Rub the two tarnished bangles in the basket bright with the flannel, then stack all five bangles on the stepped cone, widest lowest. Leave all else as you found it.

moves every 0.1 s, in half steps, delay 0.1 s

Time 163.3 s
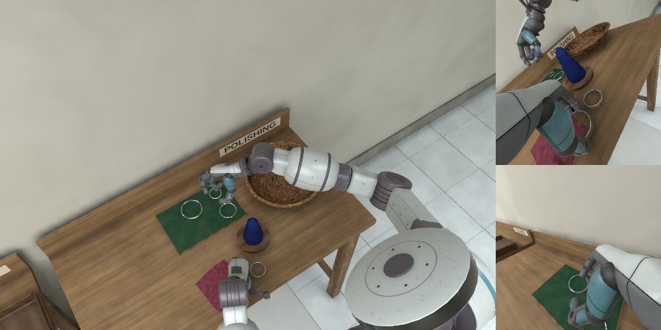C555 R455872473465581452419500559032t523522639i523594641m509555592e607846459 L480901404500600501506501400063t522485653i530402655m505401654e489893275

R496502501t499496505i499503504 L500500500500500500500
R482514505500498500500t498493510i498506510
R466530512500496500500t499492513i499505513
R449546519502494499500t498492510i499509510
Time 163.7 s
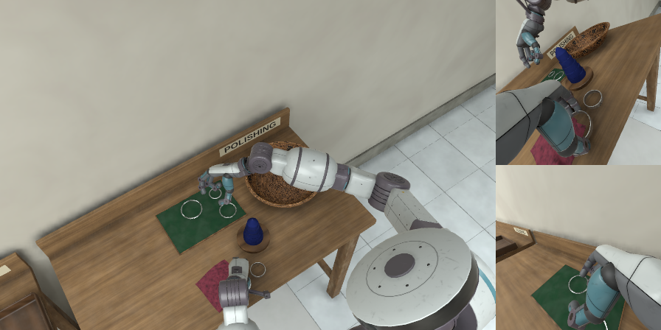C555 R452874474466581452419500558041t522516646i522600648m509554593e605847459 L480901404500600501506501400063t522484653i530402655m505401654e489893275

R438552523502494499500t501494505
R431556525502494499500i500504501 L500500500
R434560524502494499500
R440556517502494501500t500499500
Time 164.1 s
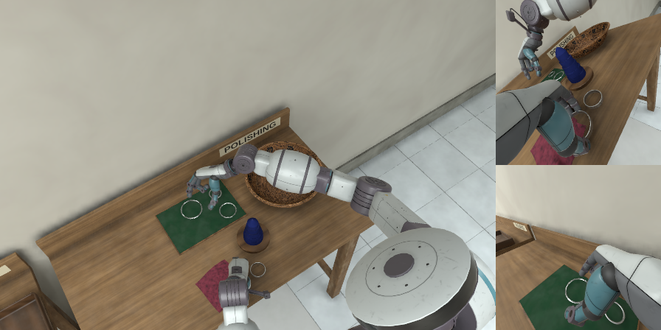C555 R439885479469581451416501554051t522509653i521607655m509554593e590848456 L480901404500600501506501400063t522484653i530402655m505401654e489894275

R452552510502496501500t499499500
R471546500
R487536494
R495528495
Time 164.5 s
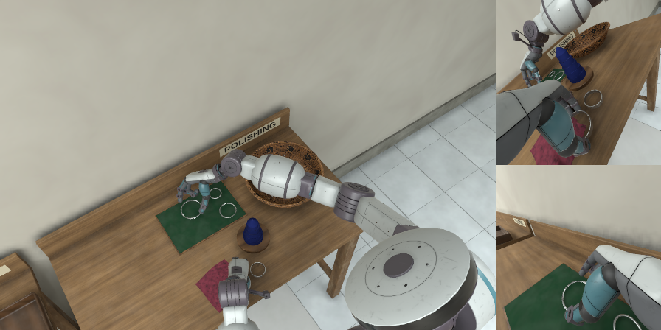C555 R430896480471581450414500551052t521509653i522607654m509554593e575849450 L480901404500600501506501400063t522484653i530402655m505401654e489894275

R499522498
R501514498
hold
hold
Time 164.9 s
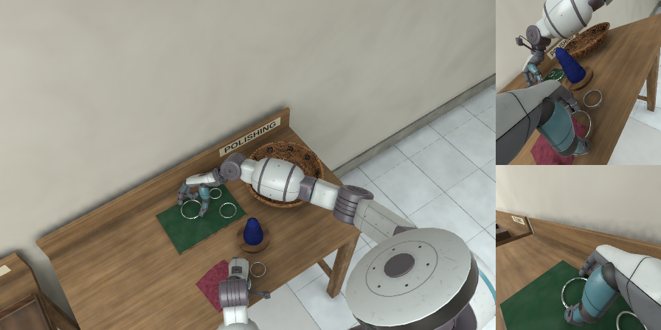C555 R430899480470582450414500552052t522509653i522607654m509554593e574850449 L480901404500600501506501400063t522484653i530402655m505401654e489893275

hold
Rt499500500
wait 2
R498502499501500498500t499503500i500497500
R498500499499500498500t500504499i500498500
Rt500505500i500495500m500500498
R500502500t500508500i500491500m500499496
